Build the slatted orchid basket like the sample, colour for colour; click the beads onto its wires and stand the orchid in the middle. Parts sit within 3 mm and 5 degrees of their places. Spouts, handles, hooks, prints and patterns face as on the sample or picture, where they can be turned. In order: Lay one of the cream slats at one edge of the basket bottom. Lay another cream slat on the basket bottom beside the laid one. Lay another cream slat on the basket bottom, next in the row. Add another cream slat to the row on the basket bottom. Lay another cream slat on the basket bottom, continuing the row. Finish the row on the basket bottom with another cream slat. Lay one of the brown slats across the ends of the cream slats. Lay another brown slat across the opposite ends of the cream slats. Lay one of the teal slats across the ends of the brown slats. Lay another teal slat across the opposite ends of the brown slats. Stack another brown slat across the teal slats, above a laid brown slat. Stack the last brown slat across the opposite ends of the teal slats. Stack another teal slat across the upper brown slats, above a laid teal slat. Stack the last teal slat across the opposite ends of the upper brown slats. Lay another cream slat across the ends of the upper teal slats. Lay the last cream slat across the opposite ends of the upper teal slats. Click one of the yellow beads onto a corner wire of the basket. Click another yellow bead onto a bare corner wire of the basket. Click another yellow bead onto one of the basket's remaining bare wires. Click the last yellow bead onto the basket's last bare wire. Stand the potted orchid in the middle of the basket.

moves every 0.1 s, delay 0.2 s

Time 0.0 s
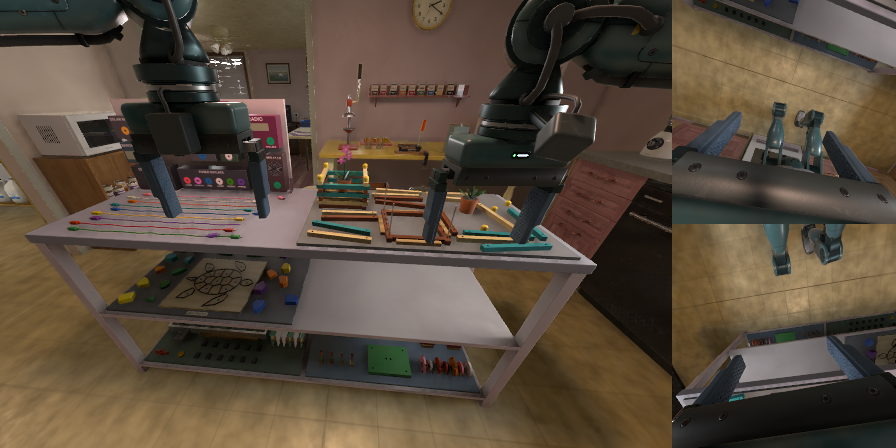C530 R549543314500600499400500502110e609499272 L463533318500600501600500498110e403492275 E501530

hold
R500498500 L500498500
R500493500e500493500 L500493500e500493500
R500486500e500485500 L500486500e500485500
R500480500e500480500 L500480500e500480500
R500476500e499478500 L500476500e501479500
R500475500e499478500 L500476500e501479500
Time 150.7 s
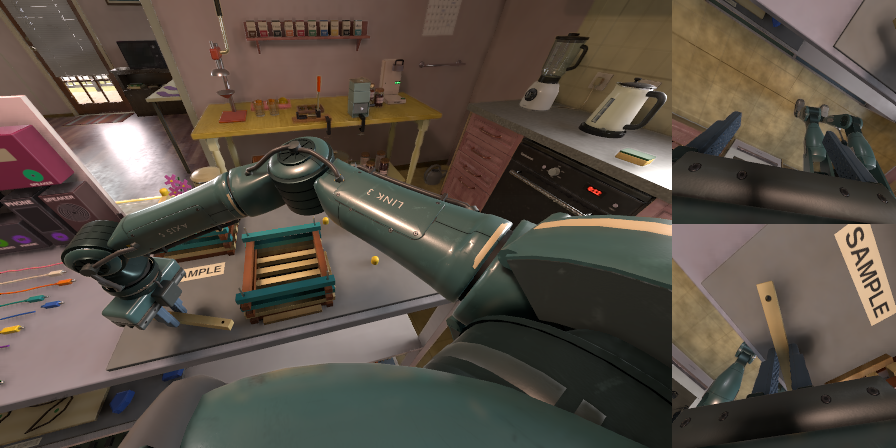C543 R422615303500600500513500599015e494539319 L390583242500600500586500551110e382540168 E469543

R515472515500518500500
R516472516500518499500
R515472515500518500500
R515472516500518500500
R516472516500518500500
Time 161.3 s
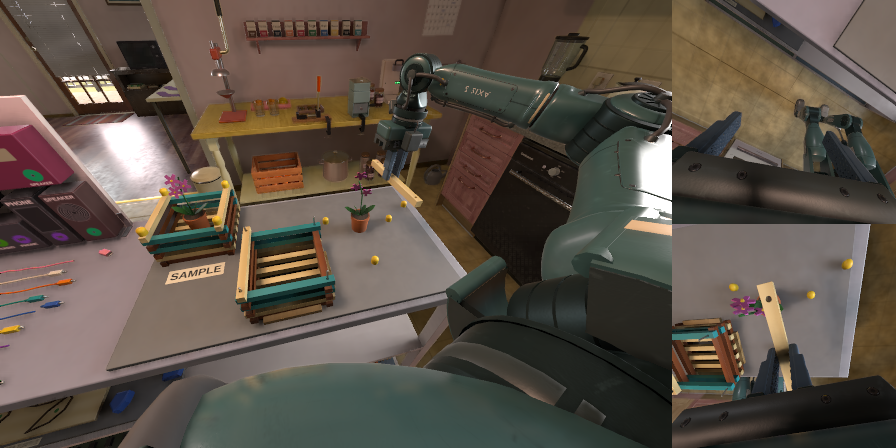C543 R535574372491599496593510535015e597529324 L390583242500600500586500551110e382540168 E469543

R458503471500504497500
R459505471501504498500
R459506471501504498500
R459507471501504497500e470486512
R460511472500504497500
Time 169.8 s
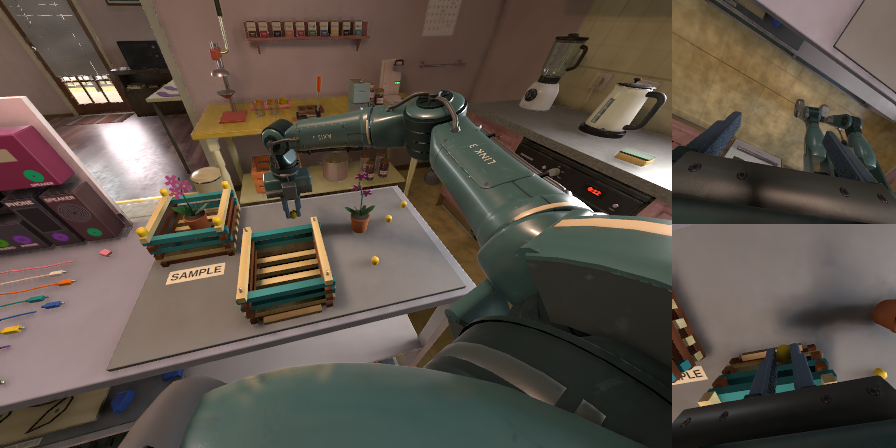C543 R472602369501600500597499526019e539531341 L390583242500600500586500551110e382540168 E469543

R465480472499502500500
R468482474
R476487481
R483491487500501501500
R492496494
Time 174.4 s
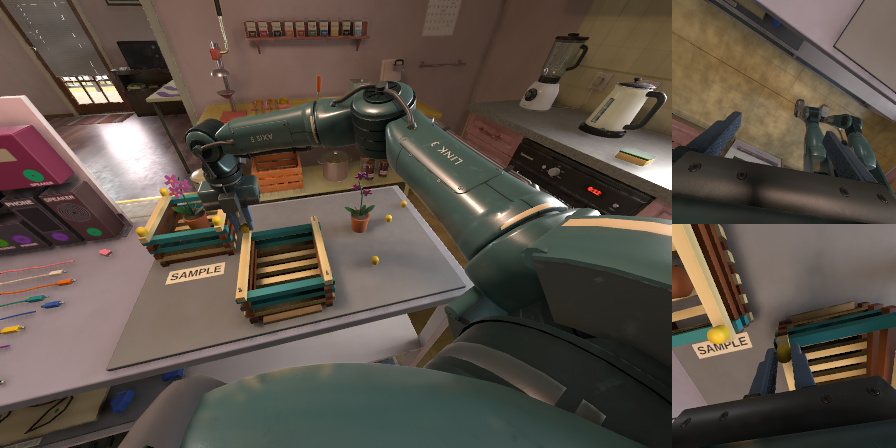C543 R448597350501600501598499522020e520528336 L390583242500600500586500551110e382540168 E469543

hold
R500496500
R501489501
R507480503500499500507
R517472507
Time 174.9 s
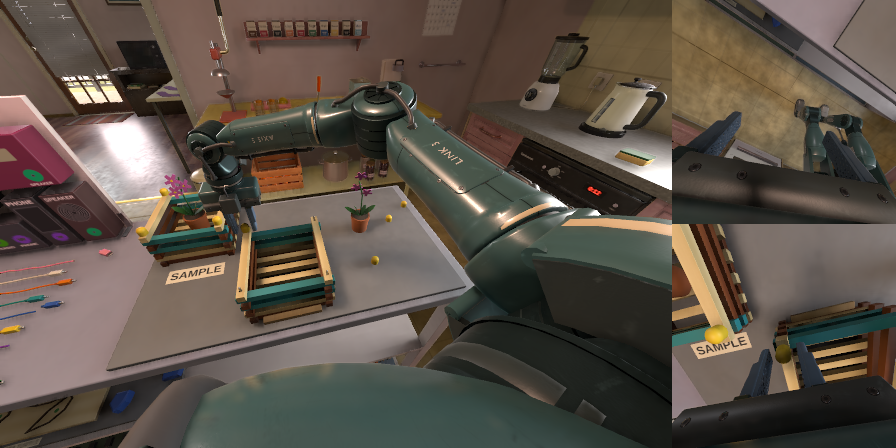C543 R448597350501600501598499522034e520528336 L390583242500600500586500551110e382540168 E469543

R529473512
R539482516
R545489519499499500500
R547491519
R547490519500499500500
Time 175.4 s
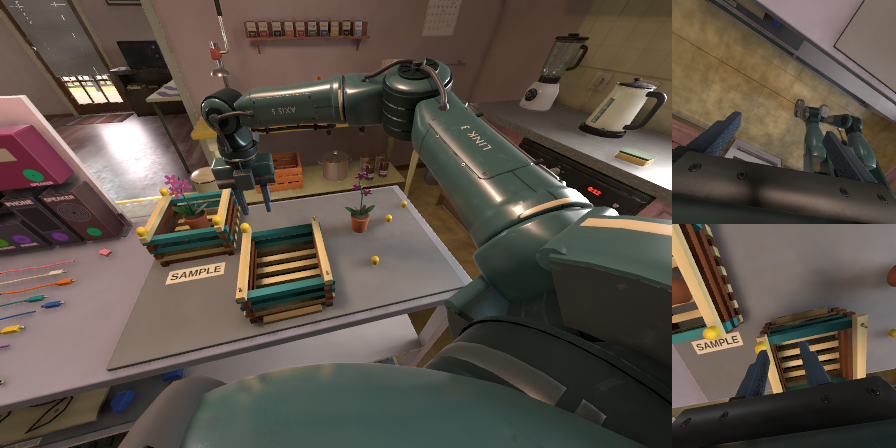C543 R460585355501600501597499523041e532521338 L390583242500600500586500551110e382540168 E469543

R547491519500499499500e540496500
R547491519500499499500e538497498
R547491519500499500500e538498496
R547491519500499500500e535499495
R547491519
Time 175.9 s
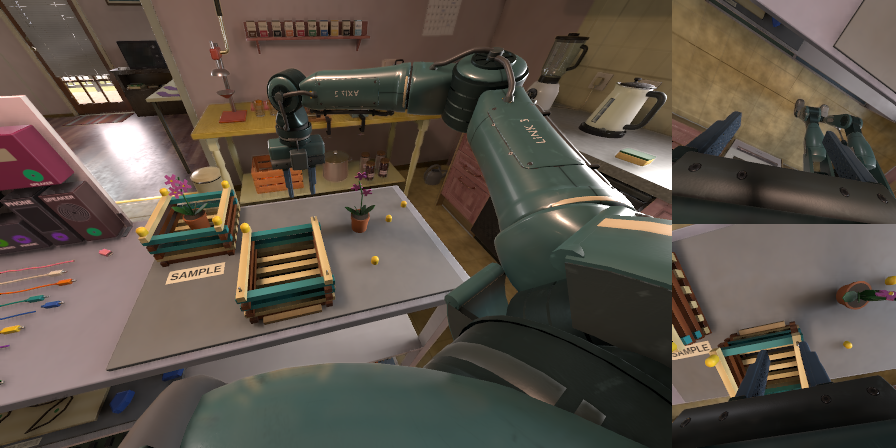C543 R485580365501600500597499525041e555520339 L390583242500600500586500551110e382540168 E469543

R546490519500499500500
R547491520
R546491519500499499500
R546491519500499499500
R546492519500499500500
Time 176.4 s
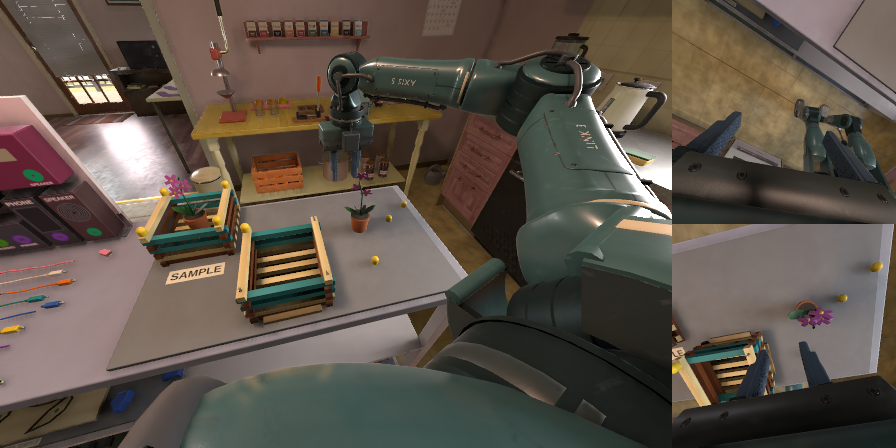C543 R511575375500600500596500527041e574521335 L390583242500600500586500551110e382540168 E469543

R547495519500499500500
R545503519e518504491
R542515518500499499500e515507493
R534529514e512510495
R523541509500499500500
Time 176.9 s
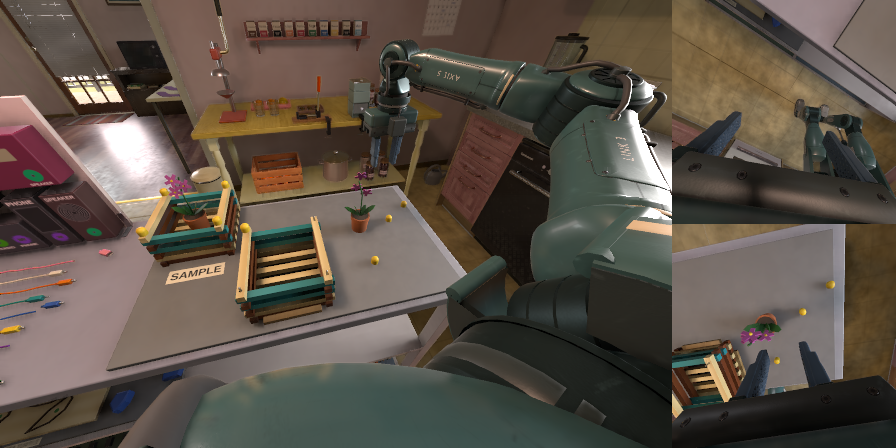C543 R536572385501600499596500528041e586523330 L390583242500600500586500551110e382540168 E469543

R512548505
R504550502
R500549501
R500547500
R500539500
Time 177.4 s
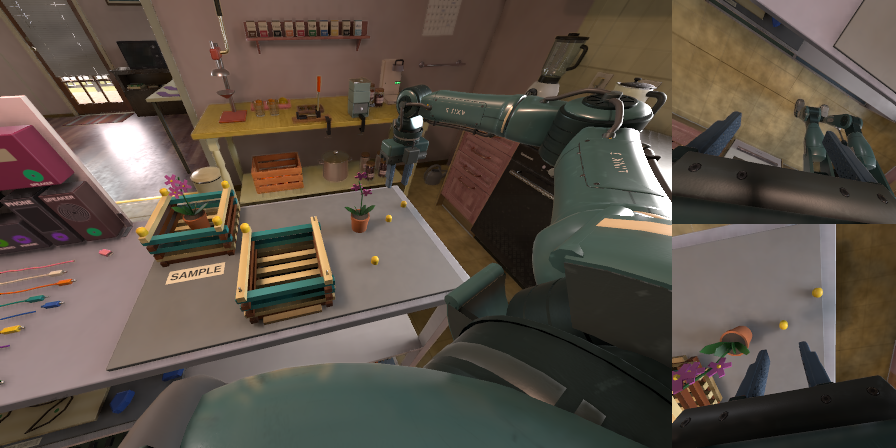C543 R548594390501600499595499530041e590531329 L390583242500600500586500551110e382540168 E469543

R500527500
R499515500
hold
R500501500
hold
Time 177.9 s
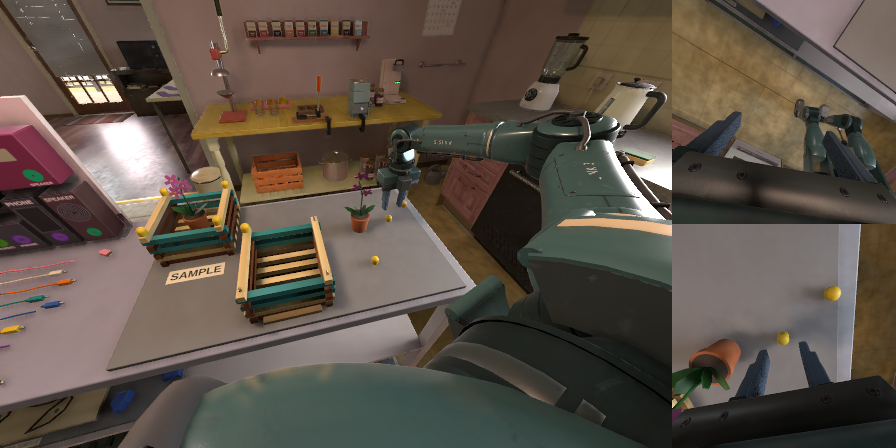C543 R548612389501600499595499530041e588536331 L390583242500600500586500551110e382540168 E469543

hold
R500505500
R500511500
R500517500
R500519500
R500517499
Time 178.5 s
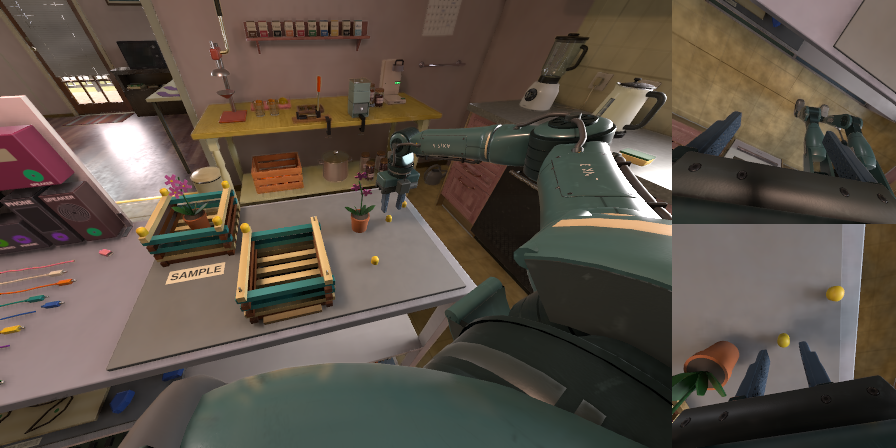C543 R548615389501600499595499530041e588537331 L390583242500600500586500551110e382540168 E469543

R500514500
R500512500
R500510500
R500506500
Re499496500
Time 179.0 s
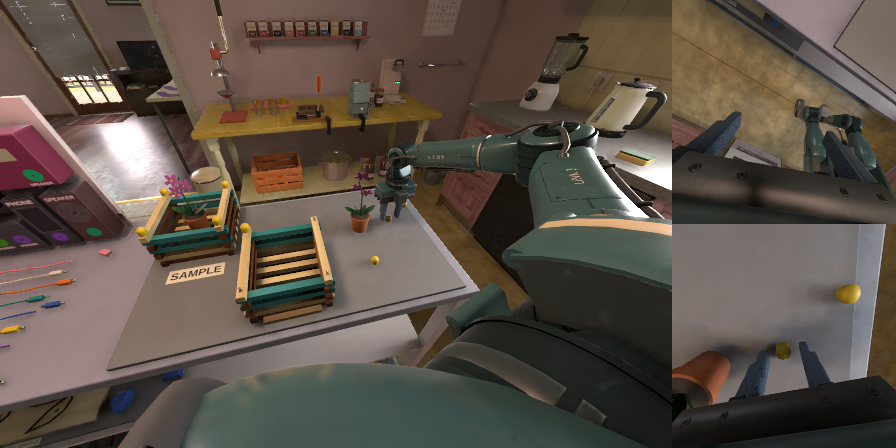C543 R548624389501600499595499530041e586540332 L390583242500600500586500551110e382540168 E469543

hold
R500499500500500500460
hold
R500500500
hold
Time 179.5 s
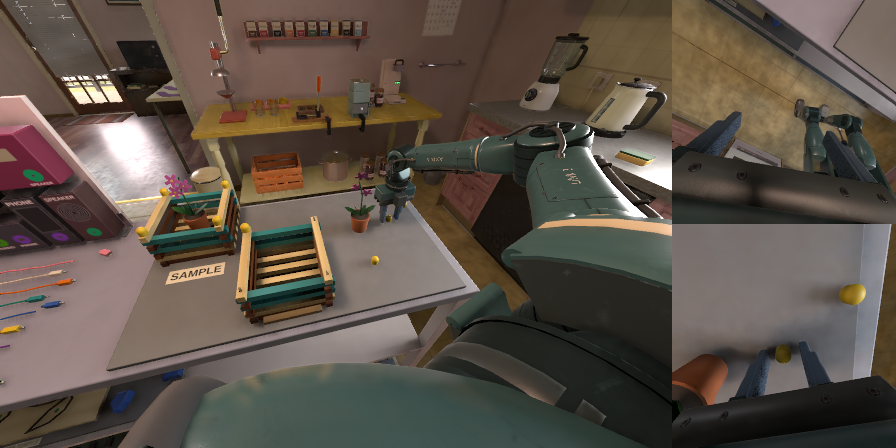C543 R548625389501600499595499530040e586540332 L390583242500600500586500551110e382540168 E469543

hold
hold
hold
hold
R500493500
R500484500
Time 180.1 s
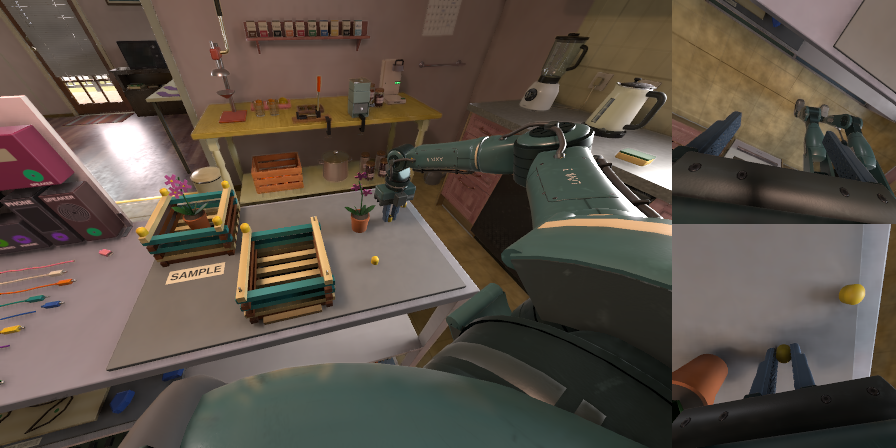C543 R548625389501600499595499530019e586540332 L390583242500600500586500551110e382540168 E469543

R500471500
R500461500
R499455498
R497452494e508484494
R493455485e510485492
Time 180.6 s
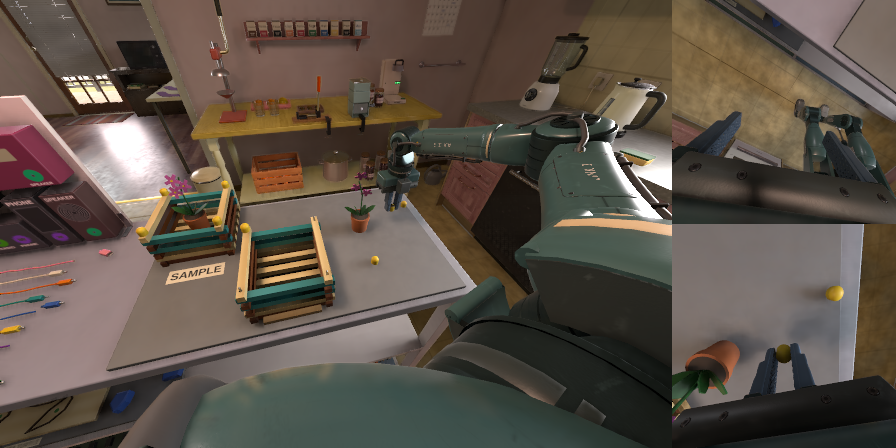C543 R548611389501600500595499530019e588537331 L390583242500600500586500551110e382540168 E469543

R488462476500501500500e512490491
R483473467e512495491
R479483461499501500500e509497493
R476492459499502500500e506498495
R472497460
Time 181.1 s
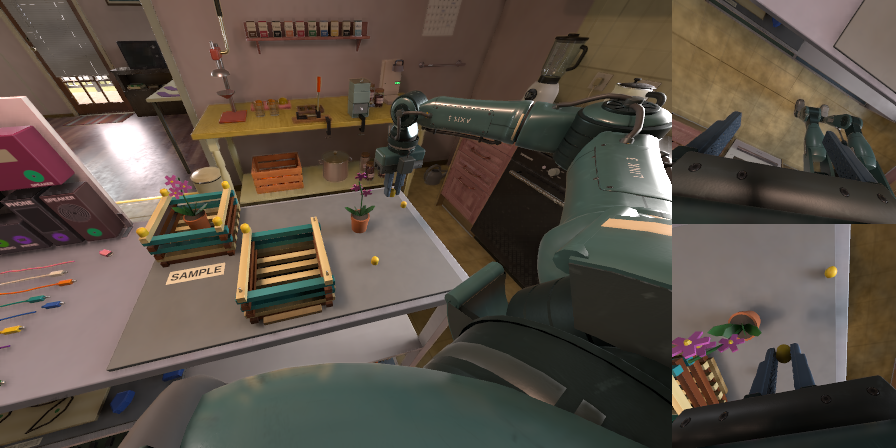C543 R541591377501600500596499529019e594531326 L390583242500600500586501551110e382540168 E469543

R466499464499502500500
R460499470
R456500480500501500500
R453500488500501500500e464488519
R451499496500502501500
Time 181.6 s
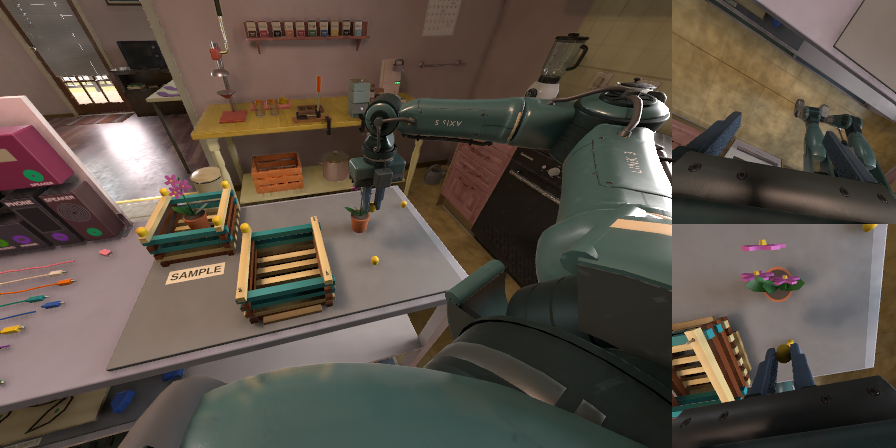C543 R525589360501600500597499526019e592529328 L390583242500600500586500551110e382540168 E469543

R450498503500502501500
R453499505
R458499505500501500500
R469499503
R480500502
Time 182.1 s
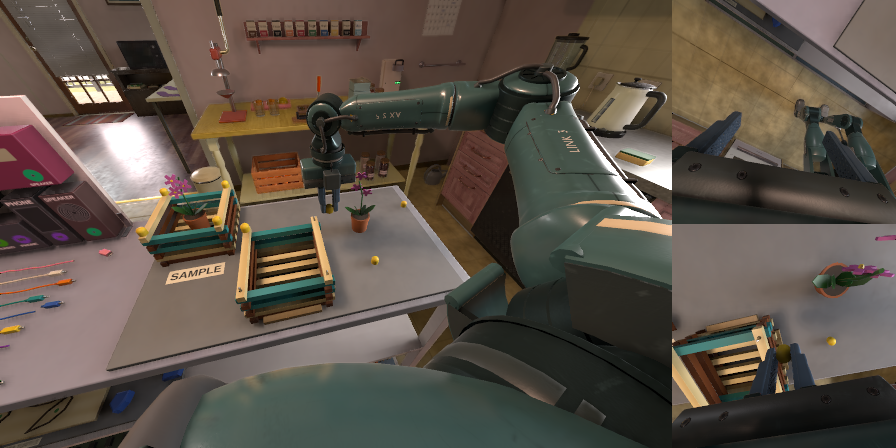C543 R497589358501600499597499523019e570524337 L390583242500600500586501551110e382540168 E469543

R490500502
R497500501
hold
hold
R500506500
R500511500
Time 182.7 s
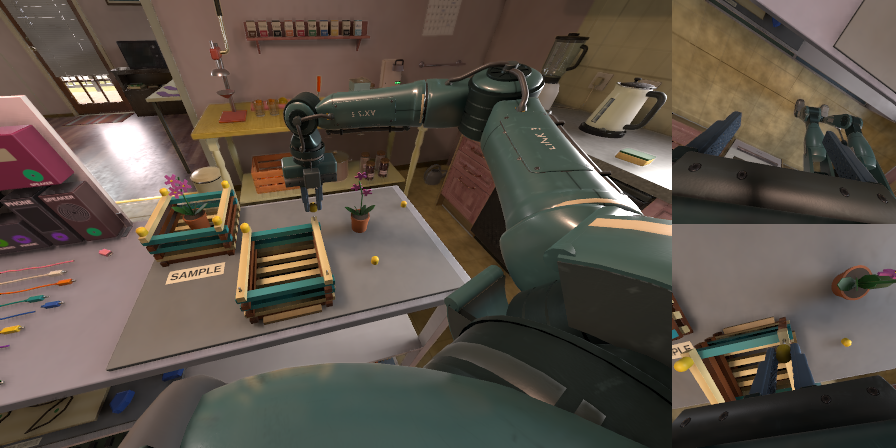C543 R489588359501600500597499522019e560523339 L390583242500600500586500551110e382540168 E469543

R500512501
R500509501
R500508500
R500507500
R500505500
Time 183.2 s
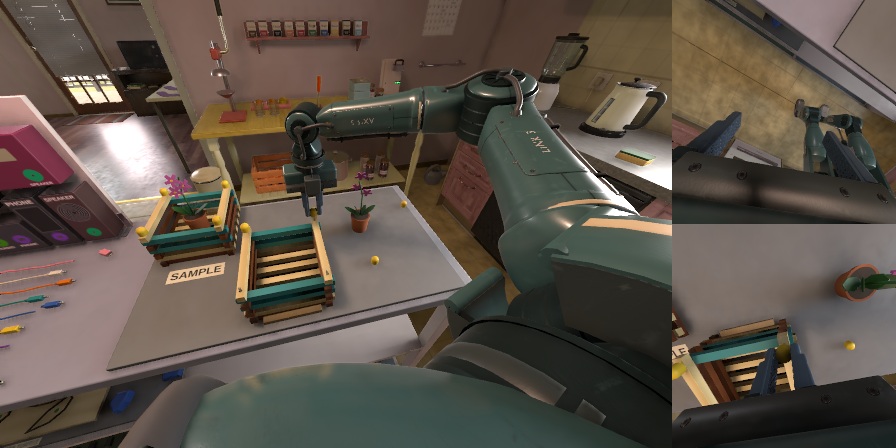C543 R489593360501600500597499523019e560525340 L390583242500600500586500551110e382540168 E469543

hold
hold
hold
R500503500
R500507500
R501510500
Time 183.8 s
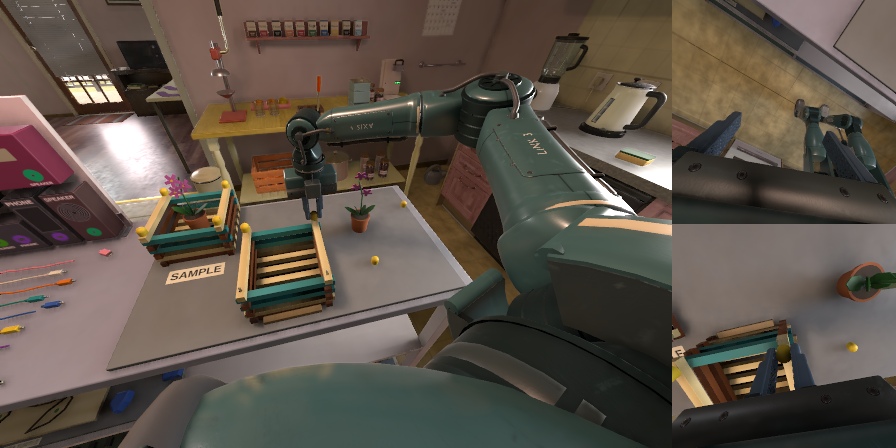C543 R489595360501600500597499523019e560526340 L390583242500600500586500551110e382540168 E469543

R501509500
Re499499500
hold
R500505500
R500502500
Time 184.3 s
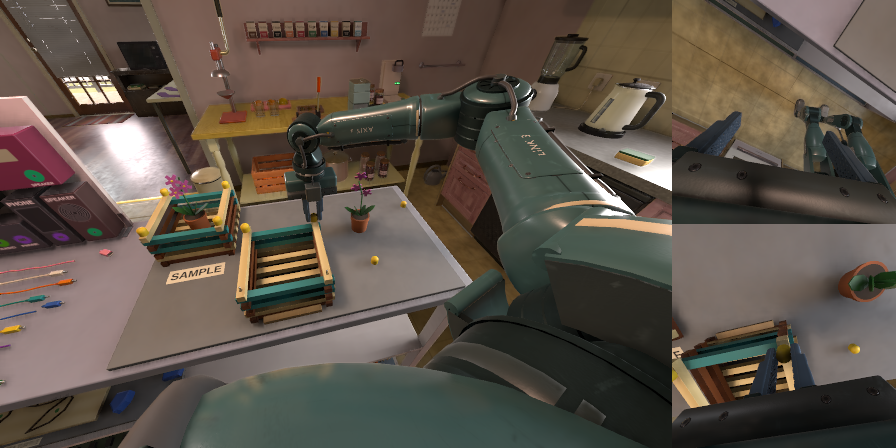C543 R489597360501600500597499523019e560526341 L390583242500600500586500551110e382540169 E469543

hold
hold
hold
R500500501500501500509
R500499501
R500497501
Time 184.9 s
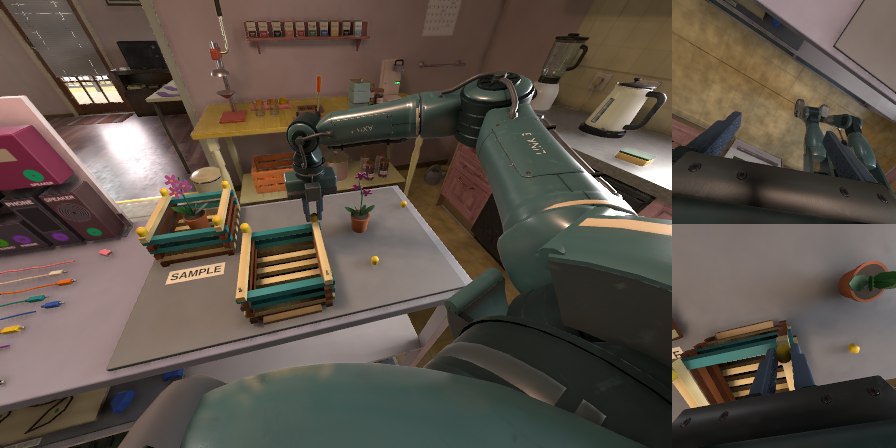C543 R489597360501600500597499523019e559526340 L390583242500600500586500551110e382540168 E469543

R500496501
R500496500500500500509
hold
hold
hold
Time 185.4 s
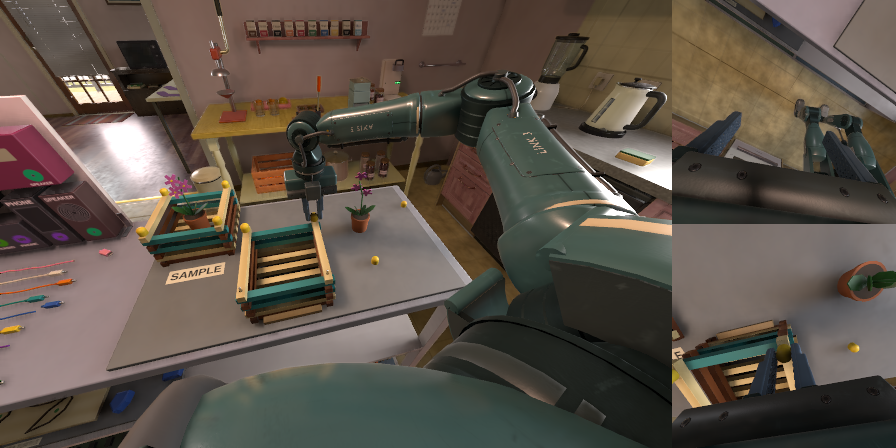C543 R489596359501600500598499522020e560526340 L390583242500600500586500551110e382540168 E469543

R500502500
R500505500
hold
hold
hold
R500503500500500500514
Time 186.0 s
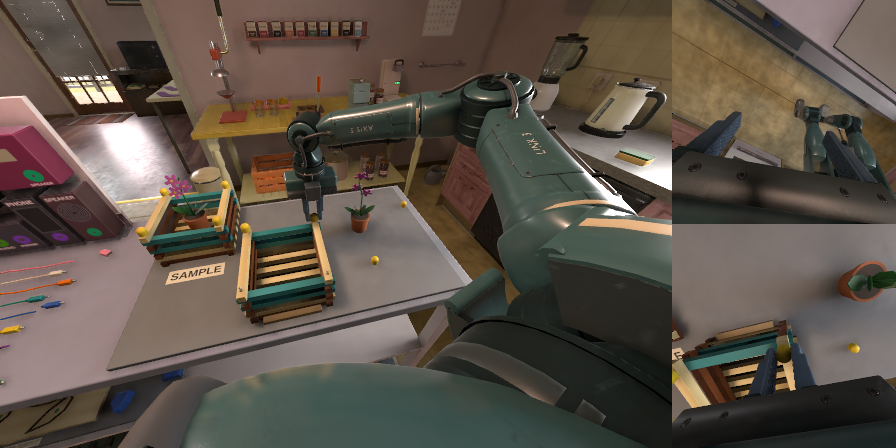C543 R489597360501600500598499522020e559526340 L390583242500600500586500551110e382540168 E469543

hold
hold
hold
R501495499
R501487499
R506478501500499500506
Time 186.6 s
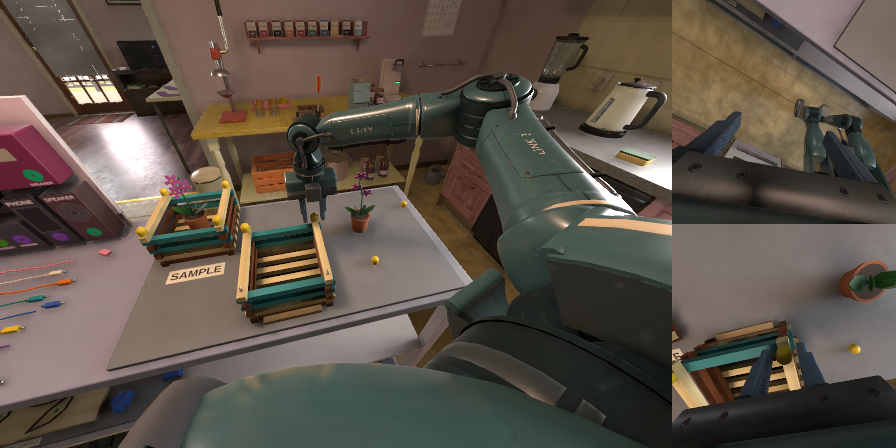C543 R489597360501600500598499522034e560526340 L390583242500600500586500551110e382540168 E469543

R517471502
R530477504
R542494505500499500500
R549508506
R551513507499499500500
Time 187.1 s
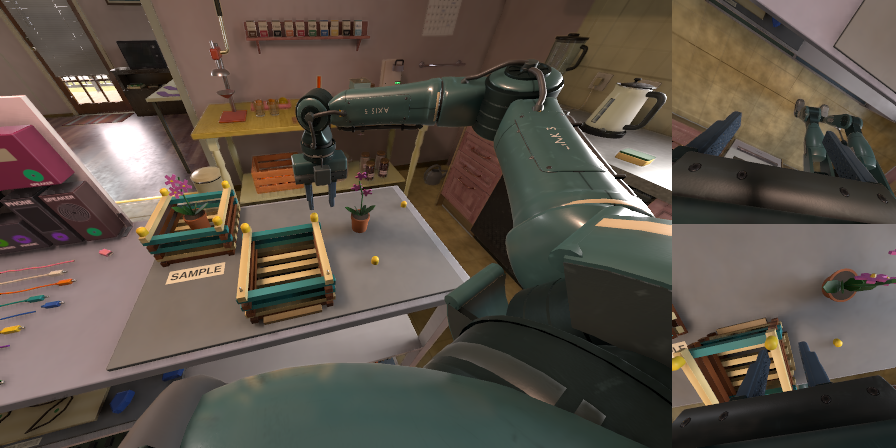C543 R495587360501600500597499523040e567523338 L390583242500600500586500551110e382540168 E469543

R550515508
R550516509500499500500e536511482
R548517514500498500500e530510483
R545516519e524511485
R543517525500499499500e515509490
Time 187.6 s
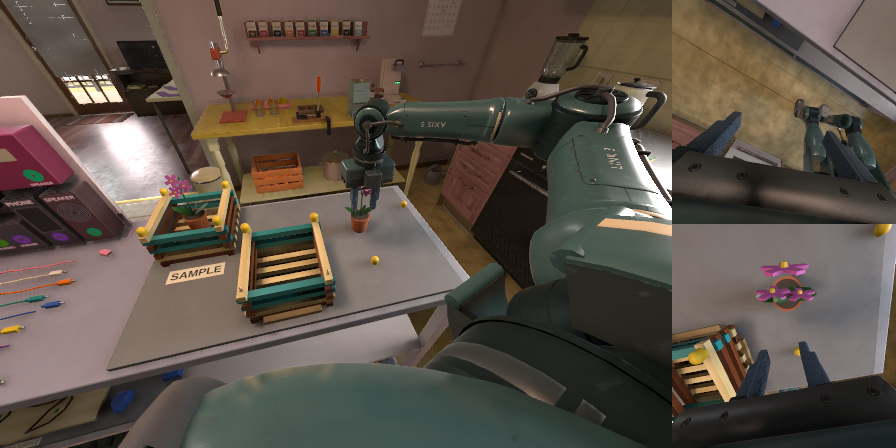C543 R524593364500600499597500524040e589529329 L390583242500600500586500551110e382540168 E469543

R539517531e507505495
R534516536501499500500
R530516540501499500500
R527516543500499499500
R525515544500498499500
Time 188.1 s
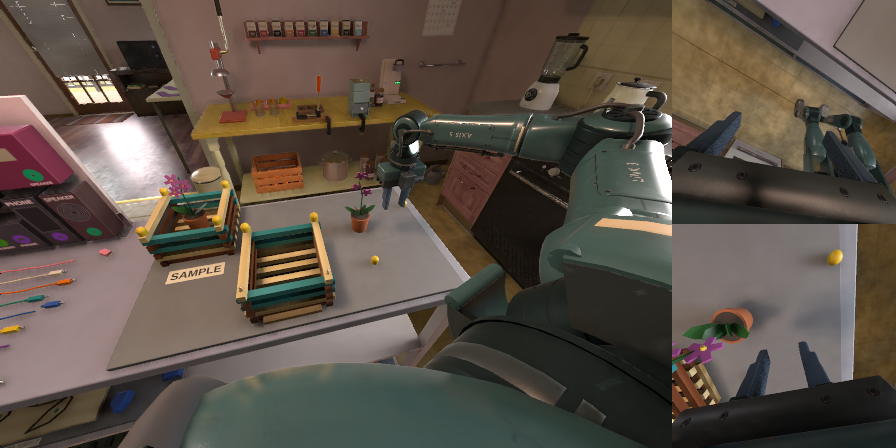C543 R546602378500600499596500527040e596533325 L390583242500600500586500551110e382540168 E469543

R523514543
R522514541501499500500
R518512534
R512508525
R506505515
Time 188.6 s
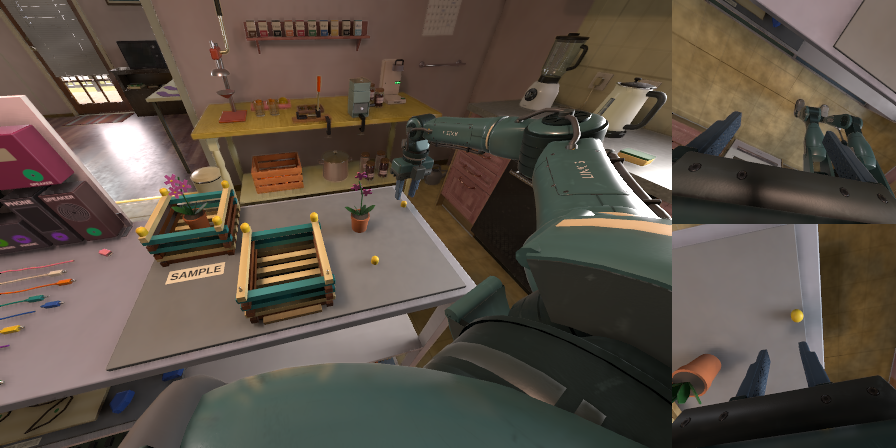C543 R561610401501600499596499529040e584537333 L390583242500600500586500551110e382540168 E469543

R502502506
hold
hold
hold
hold
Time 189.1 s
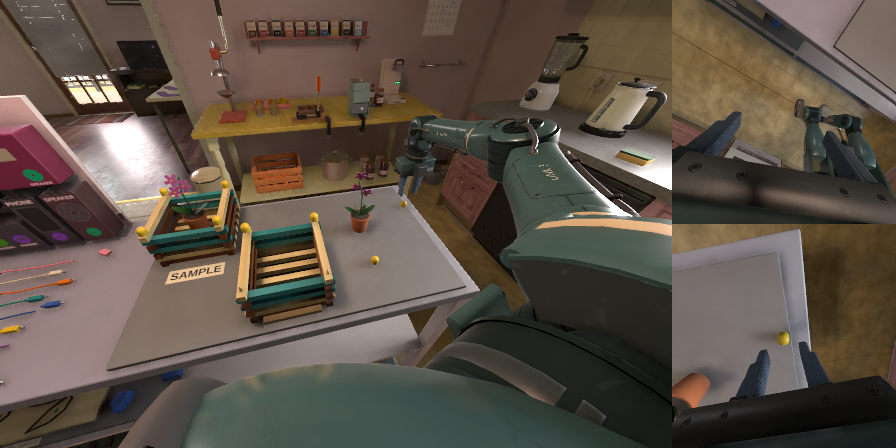C543 R565612408501600499596499529040e577540337 L390583242500600500586500551110e382540168 E469543

R500505500
R500512500
R499517501500499500500
R500519500
R500518500
R500514500
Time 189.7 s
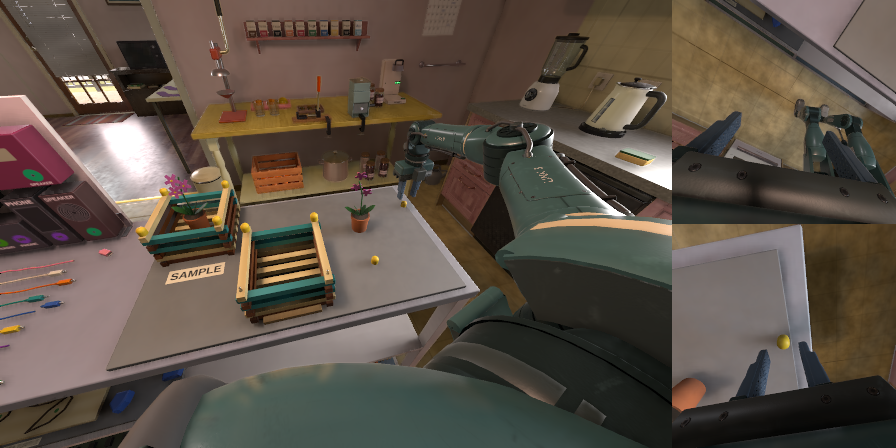C543 R565616409502600500595499530040e575542337 L390583242500600500586500551110e382540168 E469543

R500512500
R500510500
R500506500
hold
hold
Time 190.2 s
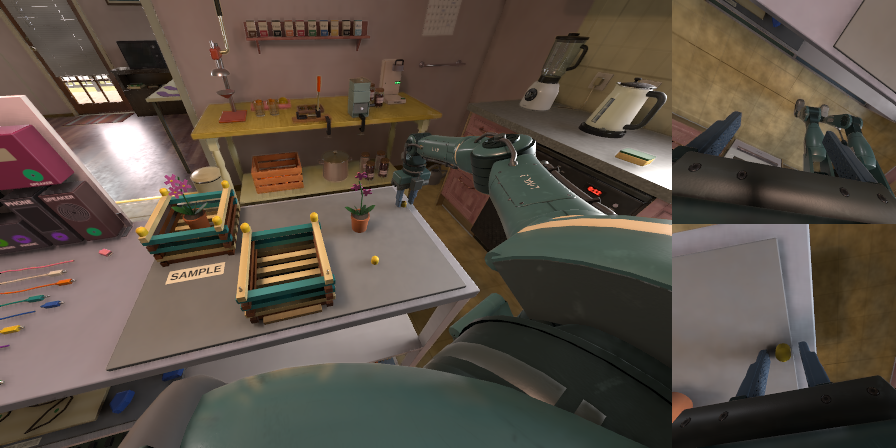C543 R565624408502600500595499530040e573547338 L390583242500600500586500551110e382540168 E469543

R500500500500500500460
hold
hold
hold
hold
hold
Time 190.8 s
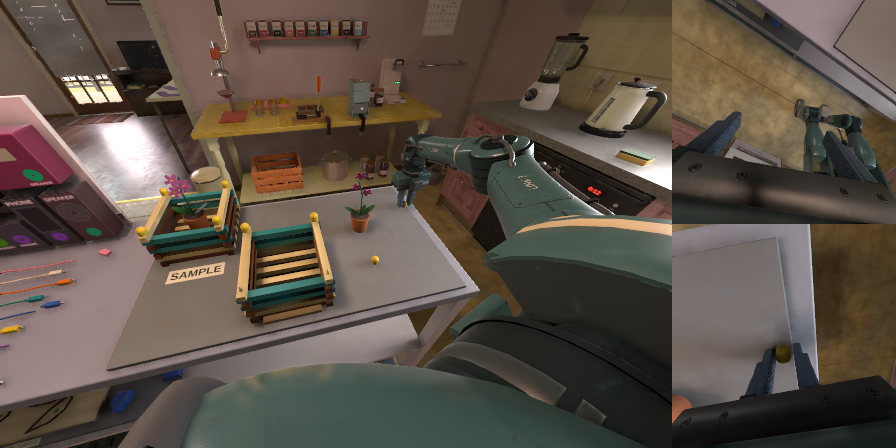C543 R565625409501600500595499530020e573547338 L390583242500600500586500551110e382540168 E469543

hold
hold
R500492500
R500481499
R498468496
R495459491
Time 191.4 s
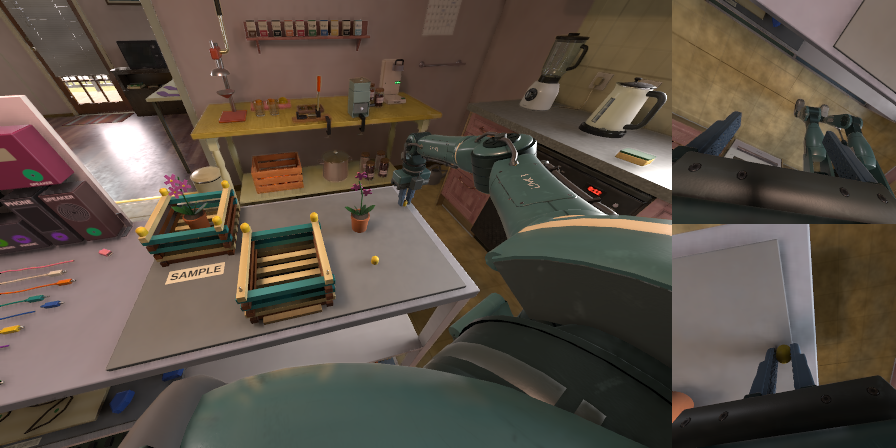C543 R565622408502600500595499530019e573546337 L390583242500600500586500551110e382540168 E469543

R490457482e525471489
R485460473499501500500e528475485
R480470464
R477481458
R475490455500501500500
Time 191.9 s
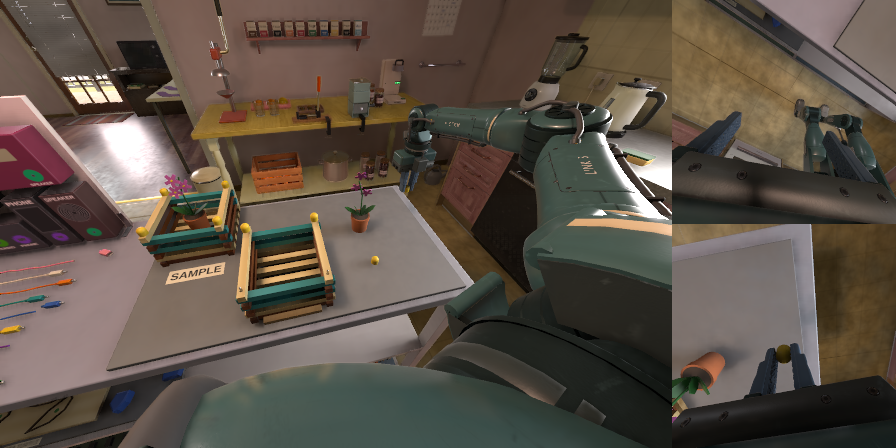C543 R559602399501600500596499529019e585534332 L390583242500600500586500551110e382540168 E469543

R474494453
R473496453499501501500
R473497454
R473497453499501500500
R473496453
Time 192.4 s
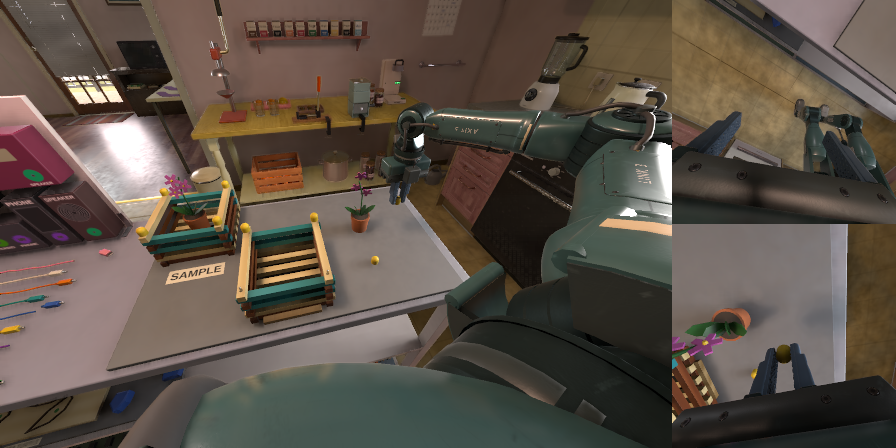C543 R545597375501600500596499528019e598533324 L390583242500600500586500551110e382540168 E469543

R471496454e498495501
R469497456499501500500
R466496459
R464497461
R461496465499501501500
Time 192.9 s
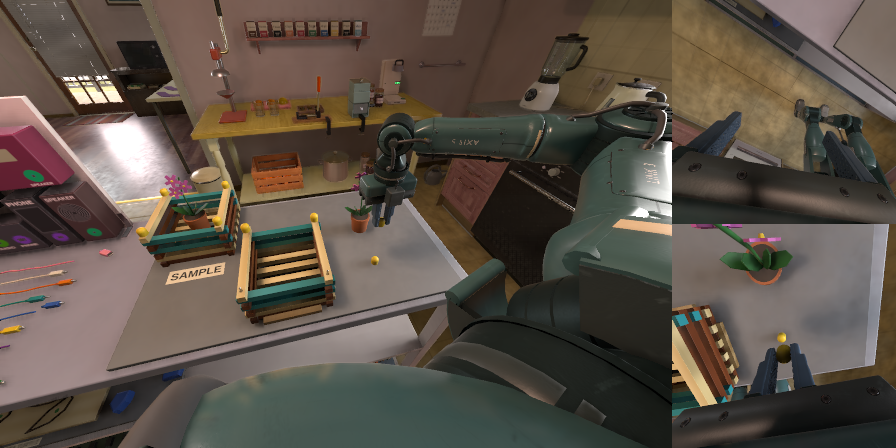C543 R529595350501600500596499526019e599532323 L390583242500600500586501551110e382540168 E469543

R458496468e466484519
R454496471e457483521
R453496474500501500500e453486520
R452496475e448487517
R453496477
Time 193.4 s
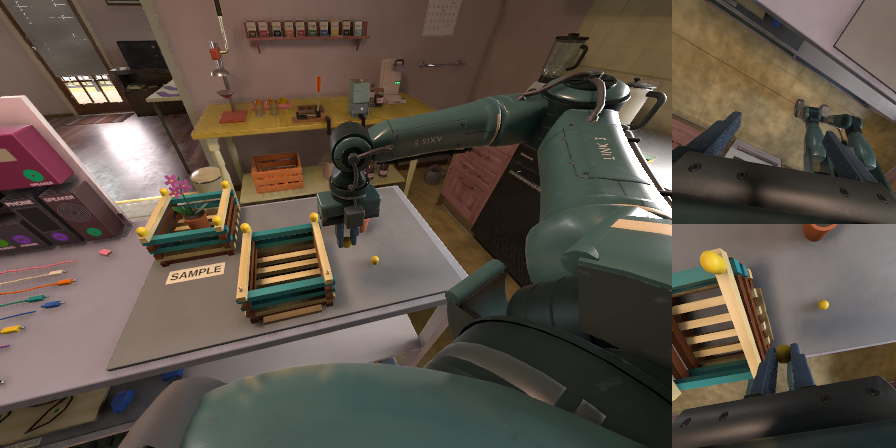C543 R506593333501600500597499525019e582525333 L390583242500600500586501551110e382540168 E469543

R452496477500501501500
R452496476
R453496476
R453496476500501500500
R454496478
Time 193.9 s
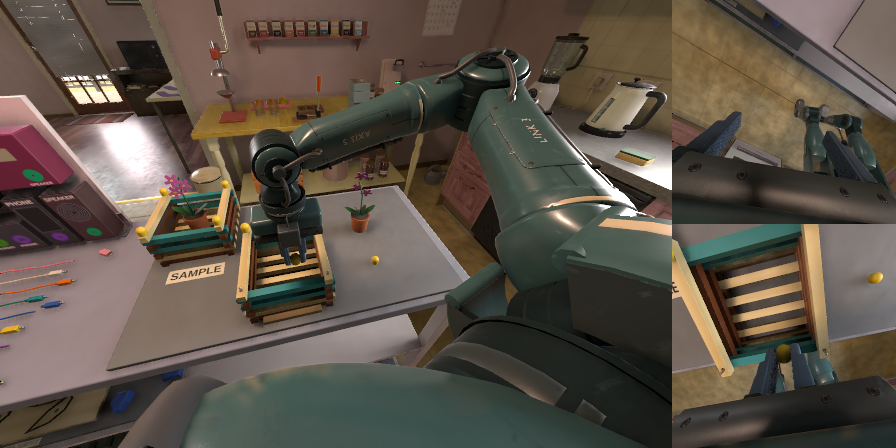C543 R483591321501600500597499524019e553519339 L390583242500600500586501551110e382540168 E469543

R458497480e455496491
R468497484
R479498489500501501500
R490499495
hold
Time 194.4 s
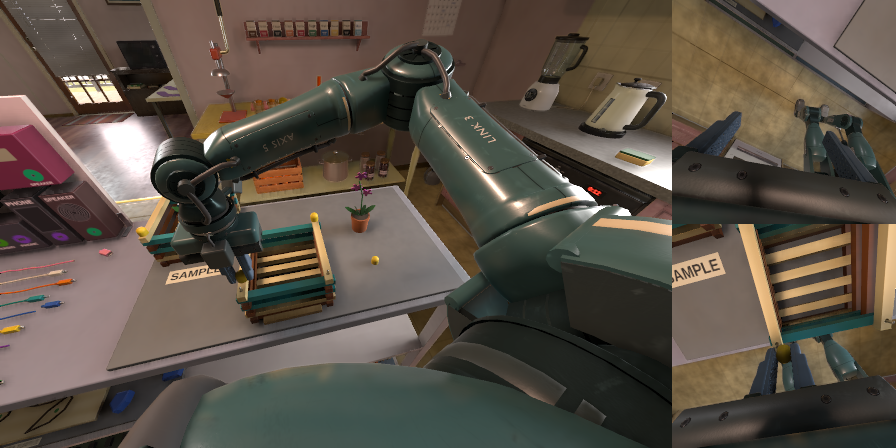C543 R459589310501600500597499523019e528517336 L390583242500600500586501551110e382540168 E469543

hold
R500506500500499500500
R500511500
R500512501
R500510501
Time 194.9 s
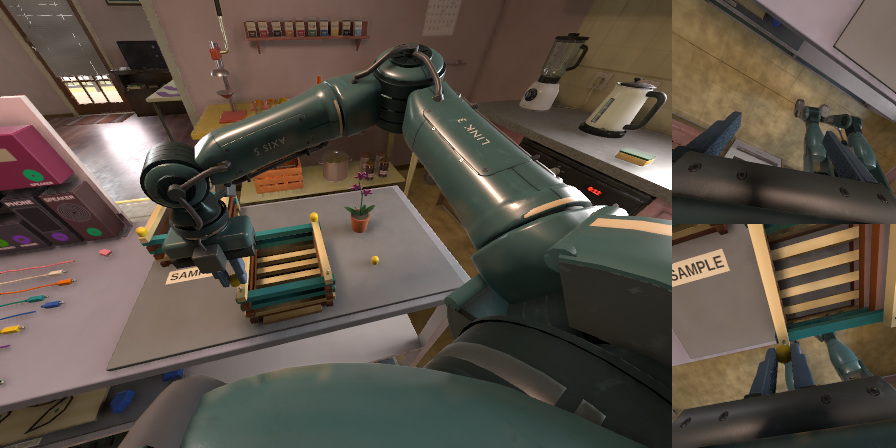C543 R457590309501600500597499522019e525518335 L390583242500600500586500551110e382540168 E469543

R500508500
R500507500
hold
hold
hold
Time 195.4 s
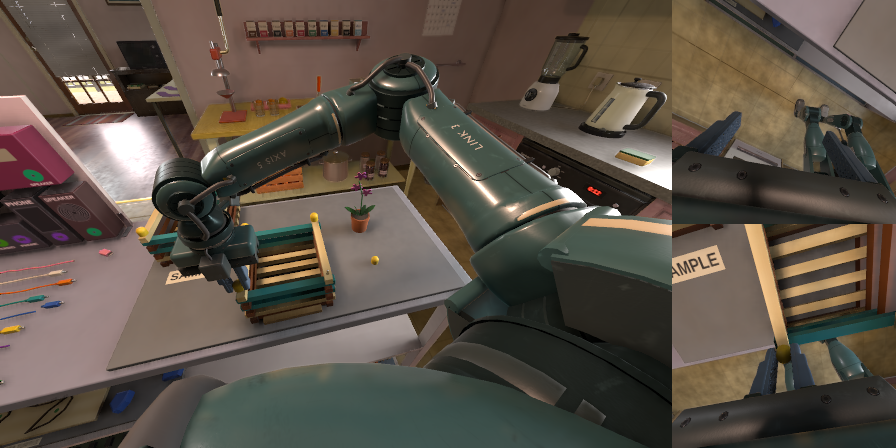C543 R457595309501600500597499523019e524521336 L390583242500600500586500551110e382540168 E469543

R500504500
R500508500
R500510500
R500509500
R500509501
R500508501
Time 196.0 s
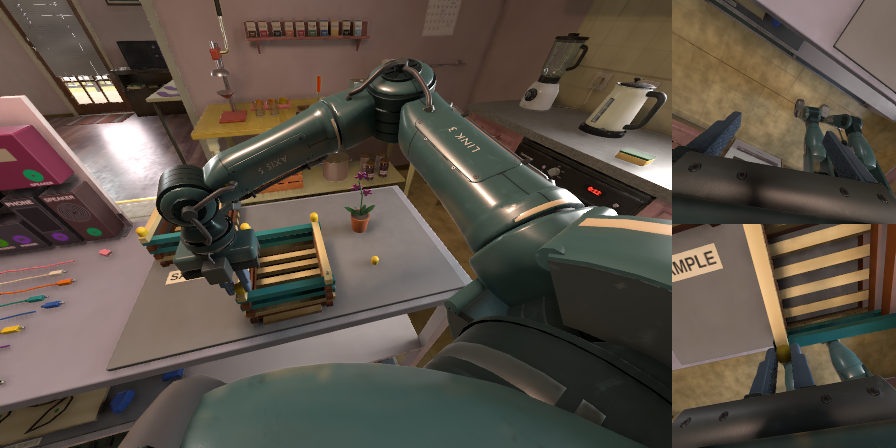C543 R457597309501600500597499523019e524522336 L390583242500600500586500551110e382540168 E469543

R500505501
R500501501
hold
hold
hold
